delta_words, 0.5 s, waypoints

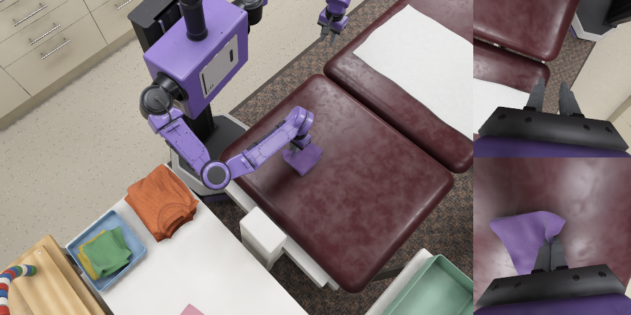R 179 1241 573, 3 100 -3, -72 4 69, 6. L 312 1082 959, 1 100 0, -80 1 60, 30. Base. Camera 2024, -3 92 40, 100 4 0

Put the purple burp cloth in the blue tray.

R right 7 up 44 near 8 tipaway 1 tipleft 1 close 6 L right 0 B500500500
